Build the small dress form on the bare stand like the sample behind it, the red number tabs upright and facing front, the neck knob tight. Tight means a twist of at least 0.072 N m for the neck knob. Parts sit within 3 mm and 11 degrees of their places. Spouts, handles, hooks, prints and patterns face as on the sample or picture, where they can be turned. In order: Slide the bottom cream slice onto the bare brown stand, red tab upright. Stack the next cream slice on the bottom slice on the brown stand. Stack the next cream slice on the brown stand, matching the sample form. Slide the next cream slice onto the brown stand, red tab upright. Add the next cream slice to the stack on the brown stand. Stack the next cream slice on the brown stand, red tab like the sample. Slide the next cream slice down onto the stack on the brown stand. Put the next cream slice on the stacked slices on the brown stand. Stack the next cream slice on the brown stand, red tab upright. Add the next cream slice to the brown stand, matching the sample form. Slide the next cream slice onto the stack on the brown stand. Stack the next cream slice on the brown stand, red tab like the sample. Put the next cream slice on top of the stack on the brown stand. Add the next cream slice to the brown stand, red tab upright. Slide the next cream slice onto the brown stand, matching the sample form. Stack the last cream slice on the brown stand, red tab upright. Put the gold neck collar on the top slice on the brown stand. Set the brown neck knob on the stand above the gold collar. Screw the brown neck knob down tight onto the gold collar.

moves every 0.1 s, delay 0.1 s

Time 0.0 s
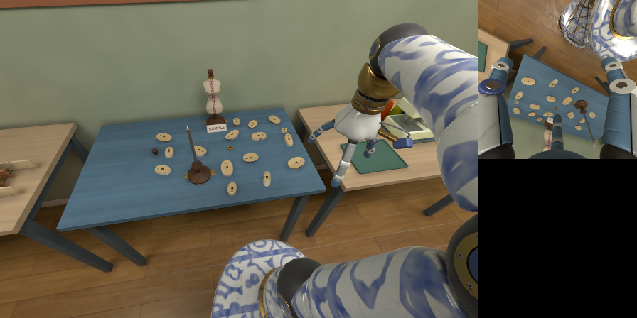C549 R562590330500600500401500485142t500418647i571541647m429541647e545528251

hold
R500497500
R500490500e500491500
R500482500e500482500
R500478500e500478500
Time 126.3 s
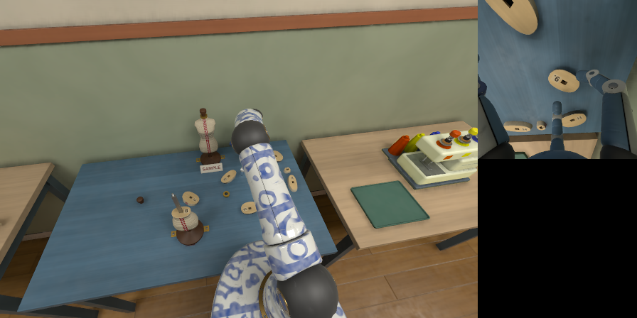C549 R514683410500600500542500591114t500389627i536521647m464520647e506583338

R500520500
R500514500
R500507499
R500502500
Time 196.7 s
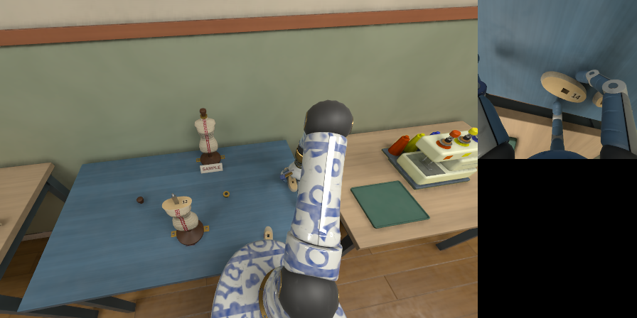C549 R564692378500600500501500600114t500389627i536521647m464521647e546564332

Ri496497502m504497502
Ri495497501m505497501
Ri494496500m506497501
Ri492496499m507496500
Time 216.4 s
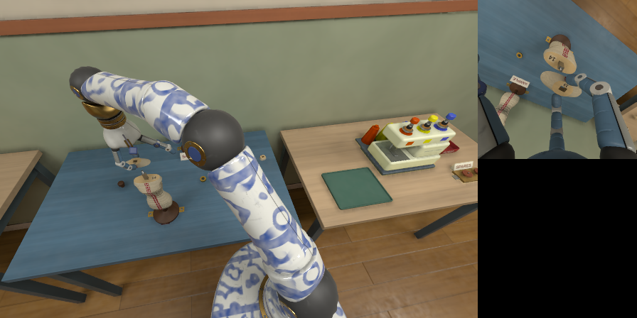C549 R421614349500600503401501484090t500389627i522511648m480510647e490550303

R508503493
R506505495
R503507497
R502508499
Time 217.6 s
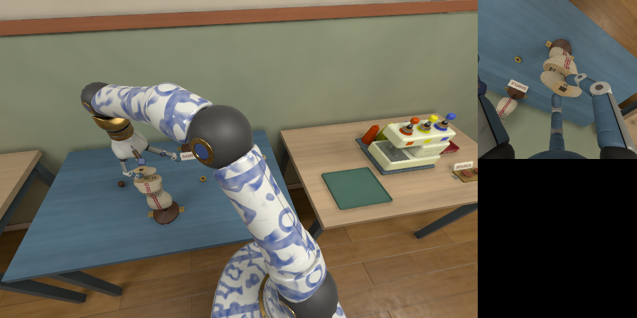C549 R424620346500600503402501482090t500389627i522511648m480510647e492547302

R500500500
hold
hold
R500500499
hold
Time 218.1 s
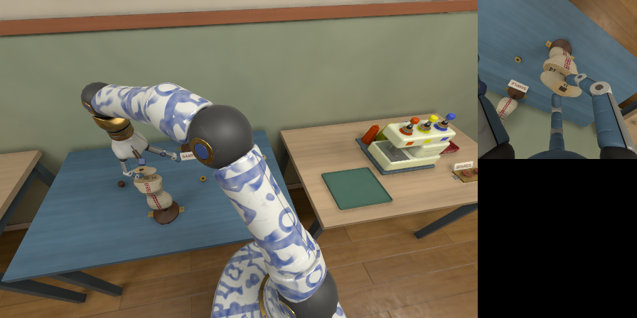C549 R424621346500600503402501482090t500389627i522511648m480510647e492547302

hold
hold
R500505500
R500511500
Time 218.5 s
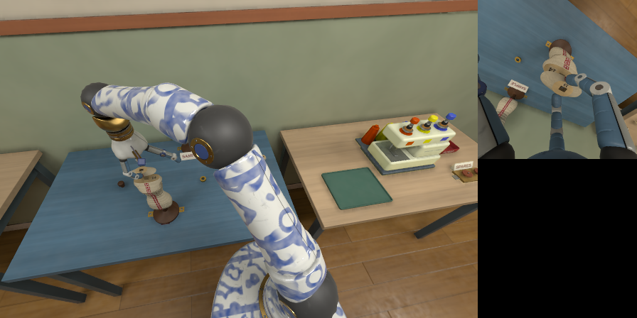C549 R424621346500600503402501482090t500389627i522511648m480510647e492548302

R500516501
R500518501
R500516500
R500513500
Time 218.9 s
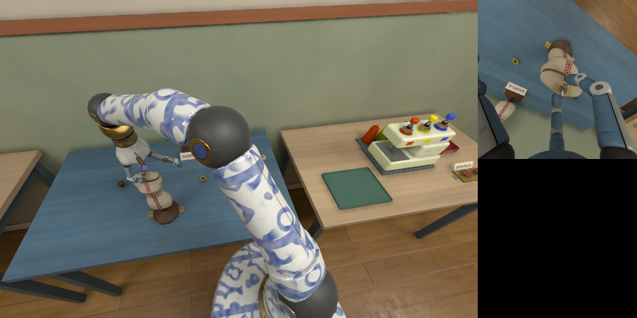C549 R424629346500600503402501482090t500389627i522511648m480509647e491549303

hold
R501503500
hold
hold
R500503500i505503500m496502499
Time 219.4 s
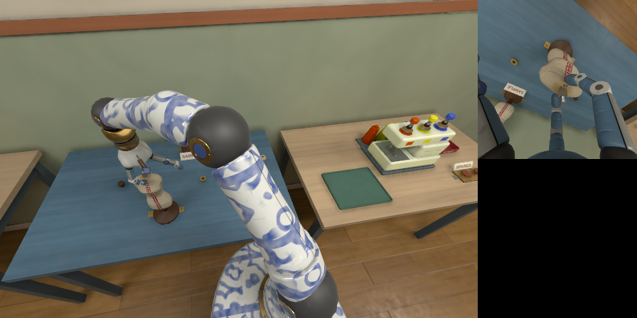C549 R423630346500600503402500482089t500389627i522511648m480509647e491549304

Ri504502499
Ri504502499
Ri505503499m495503499
Ri505503501m493504501
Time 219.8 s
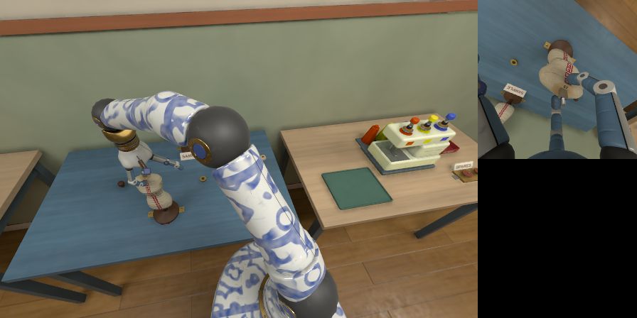C549 R424631346500600503402501482095t500389627i526513647m476511646e491549304

Ri503503501m494505501
Ri501502500
Ri500502499m499503500
hold
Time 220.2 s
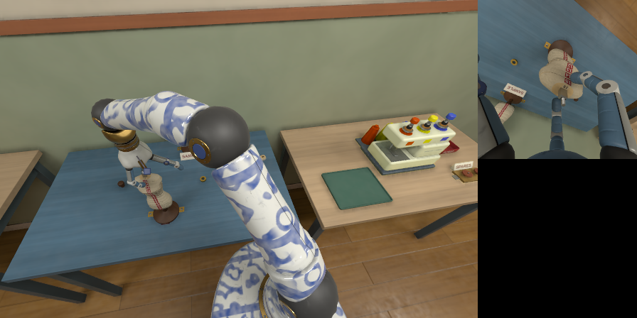C549 R424631346500600503402501482103t500389627i529516647m471516647e491549304

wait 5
R501499500
hold
hold
hold
R500486500
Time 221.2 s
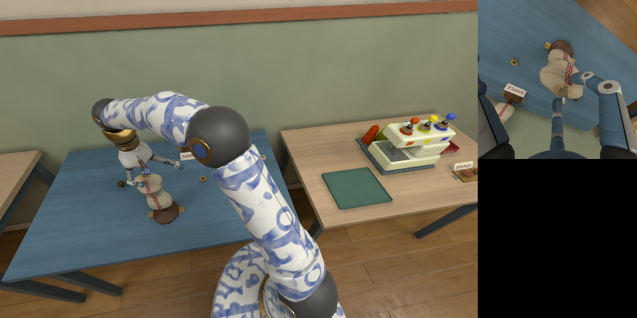C549 R424630346500600503402501482103t500389627i529517646m471517647e491549304

R501473501
R509469506
R519473512
R530489520499499500500
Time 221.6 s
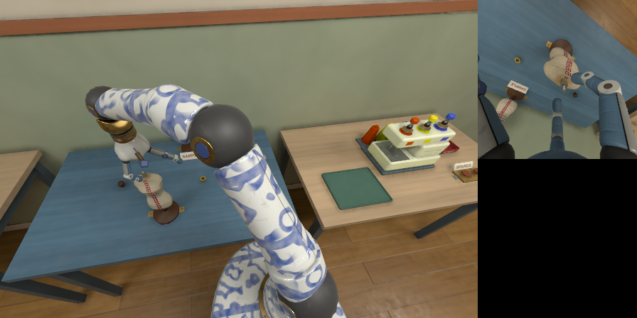C549 R426620348500600503402501482103t500389627i529517646m471517647e495546302

R538508525
R541519527500499500500
R541521527500499500500
R540522526500499500500
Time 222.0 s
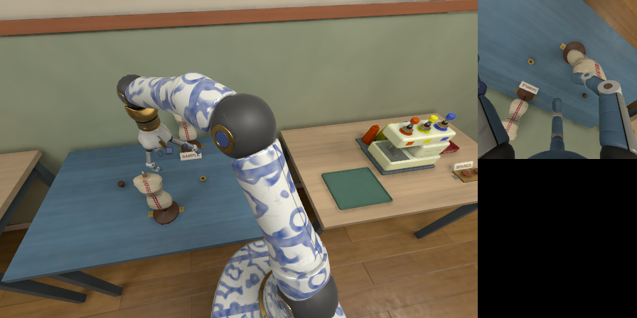C549 R443623359500600502402500481103t500389627i529517646m471517647e504544305

R539524526500499499500
R539524526500499499500
R539525526500499500500
R539525526500499500500
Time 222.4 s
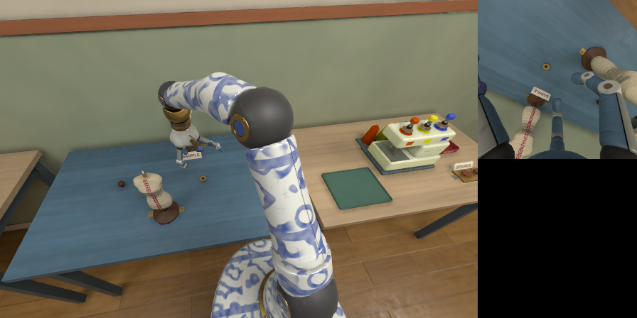C549 R460634370500600502402501479103t500389627i529517646m471517647e510545311

R538525526500499500500
R538525527500499500500
R538524527500499500500
R538524526500499500500
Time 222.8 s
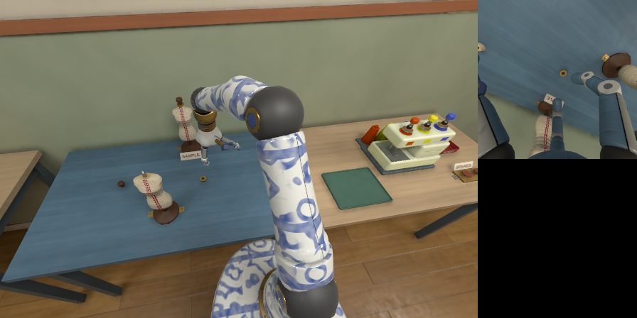C549 R477645382500600501403500477103t500389627i529517646m471517647e516550319

R538525527
R538525527501499499500
R538524527501498499500
R538523527
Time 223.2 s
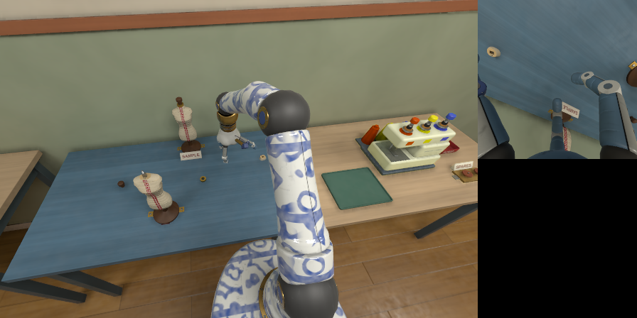C549 R494656394500600501403501475103t500389627i529517646m471517647e522558327

R538524528500499500500
R538523528
R538523528500499500500
R539522528
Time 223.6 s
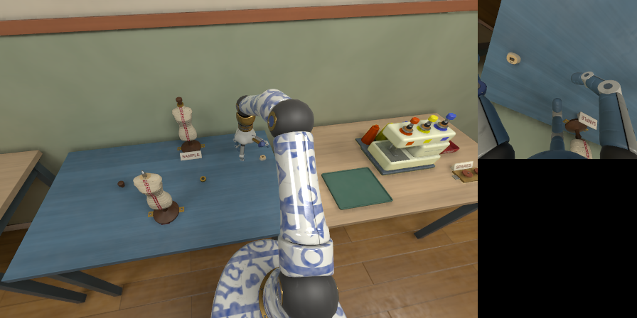C549 R510667406500600500403500474103t500389627i529517646m471517647e529570336

R539522529501499500500
R537523528501499500500
R535523527501499500500
R527522521
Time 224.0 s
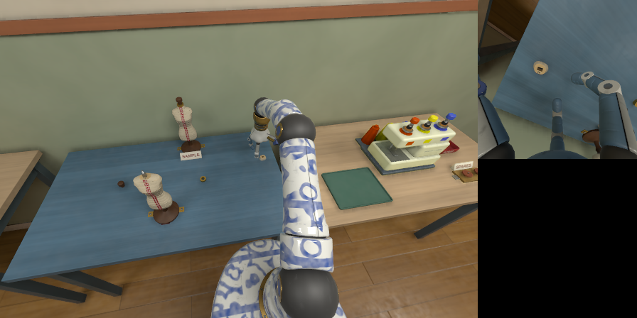C549 R527677418500600500404500472103t500389627i529517646m471517647e536587344

R516520513
R507511506
R502503502
hold
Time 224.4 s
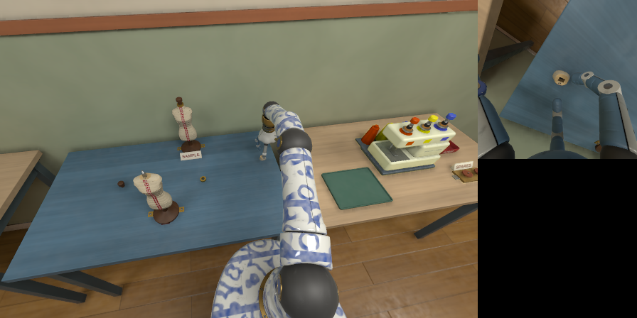C549 R534683423500600500404500472103t500389627i529517646m471517647e537596345

hold
hold
hold
R500509501500495500500
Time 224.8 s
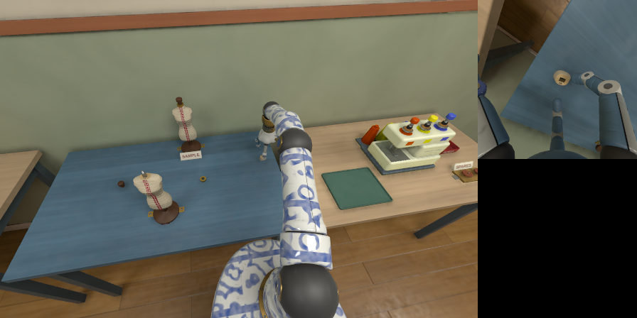C549 R534683423500600500404500472103t500389627i529517646m471517647e537595345

R500519501500492500500
R500520500500494500500
R500515500
R500509500
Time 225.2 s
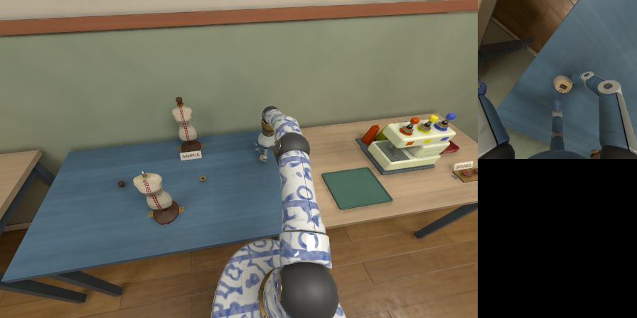C549 R534691423500600500407500464103t500389627i529517646m471517647e537602346

R500502500500500500500
hold
hold
R500500500i491495500m508496500
Ri493496502m507496502
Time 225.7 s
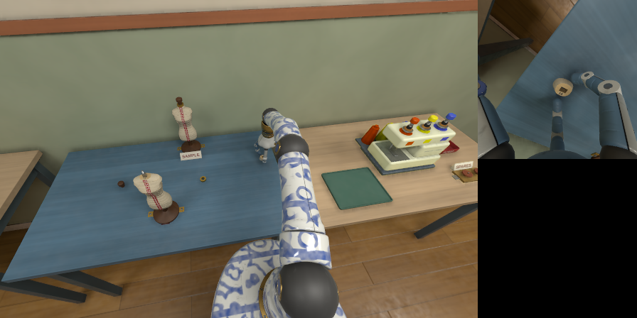C549 R534692423500600500407500464103t500389627i529517646m471517647e537602346

Ri491495500m509495500
Ri490494498m511494498
Ri489494497m512493497
Ri489494497m512493496
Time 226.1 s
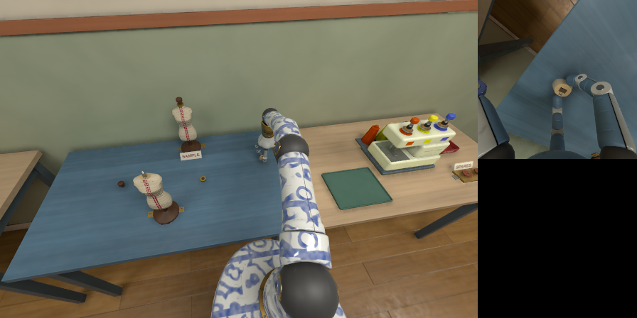C549 R534692423500600500407500464088t500389627i520510647m480511647e537602346

Ri488496497m513494495
Rm513497495
hold
Rm513499496
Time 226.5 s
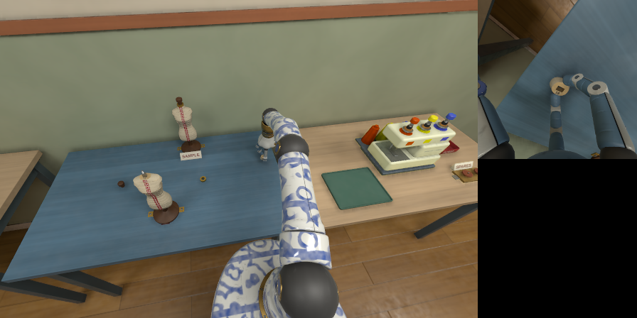C549 R534692423500600500407500464086t500389627i519507648m481507647e537602346

Ri488498496
hold
R499499500
R496491497500502500500
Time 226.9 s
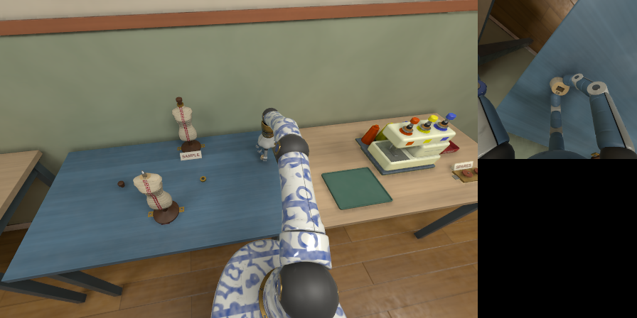C549 R534691423500600500407500464086t500389627i519507648m481507647e537602346

R492482493500506500500
R487479489500512500500
R483480487500516500500
R482482486499518500500
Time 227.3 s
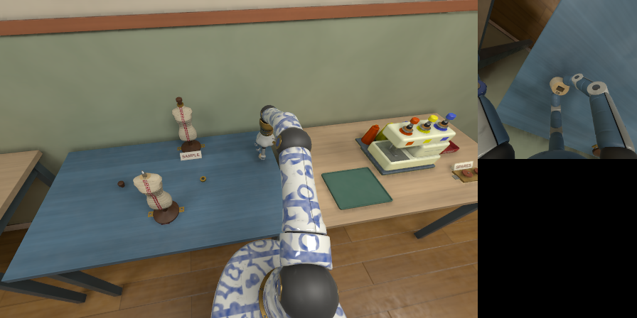C549 R529685420500600501403500476086t500389627i519508648m481507647e535589344

R481482485499518500500
R480483485499519500500
R480483484499519500500
R480484485500518500500
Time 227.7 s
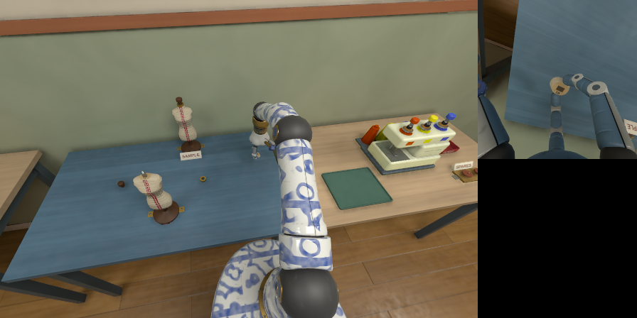C549 R521677413500600500400500505086t500389627i519508648m481507647e530578340

R480484485500518500500
R480484485499518500500
R480484485499519500500
R480484485499518500500
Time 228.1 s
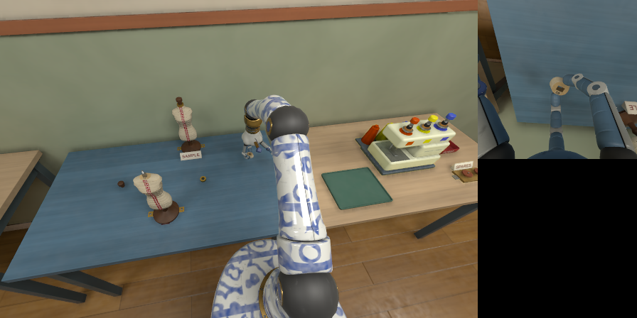C549 R512670407500600500405500532086t500389627i519508648m481507647e524568335

R480483485499518500500
R480483485499519500500
R480484485500519500500
R481484485500518500500
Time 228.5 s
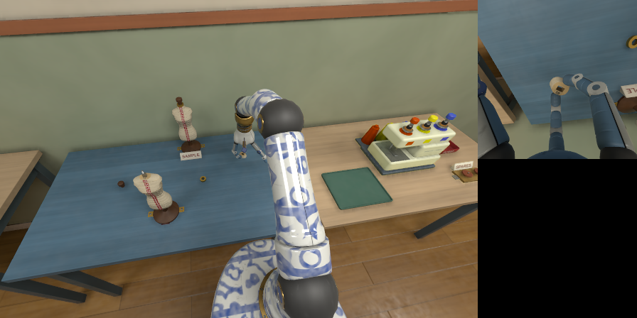C549 R503663400500600500419500558086t500389627i519508648m481507647e519561330

R481484485499518501500
R481483485499518500500
R480483485500518500500
R480483485500519500500
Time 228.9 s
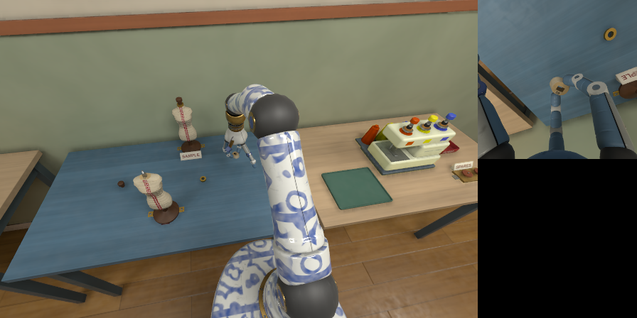C549 R494656393500600500438500578086t500389627i519508648m481507647e514555323

R480484486499519500500
R480484486499518500500
R480484486500518500500
R480483486500519500500
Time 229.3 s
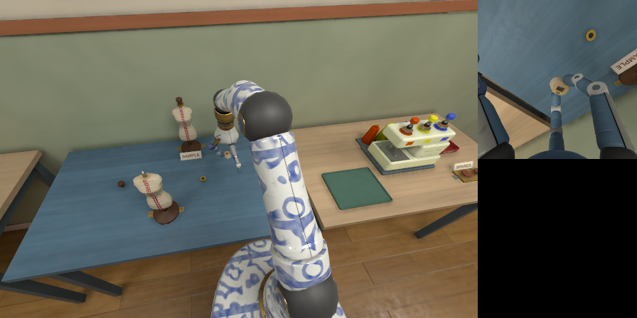C549 R485648387500600500463500593086t500389627i519508648m481507647e509550317

R480483485500518500500
R480483485500518500500
R480483485500518500500
R481484486499519500500
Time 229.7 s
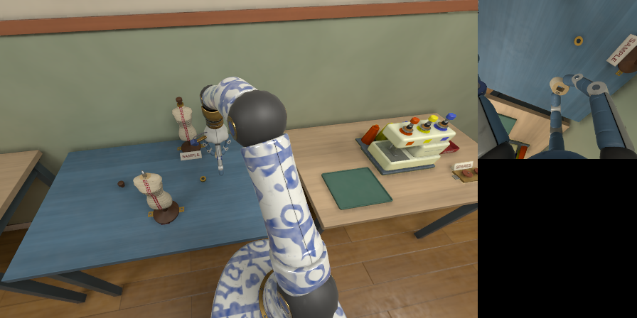C549 R476641381500600500490500599086t500389627i519508648m481507647e505547311

R480484486499519500500
R480484486500519501500
R480484485500519500500
R480484485500518500500
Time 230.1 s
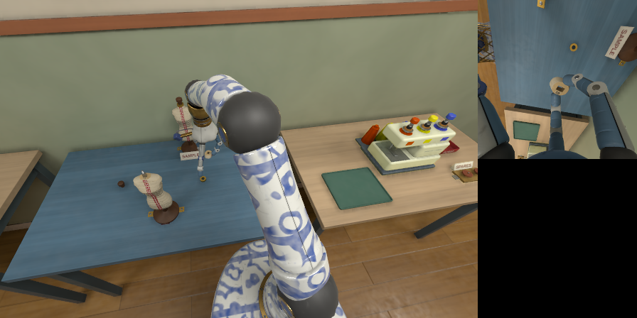C549 R468634375499600500519500598086t500389627i519508648m481507647e502544305

R479484486500518500500
R479484485500519500500
R480485485500519500500
R479485485500518500500
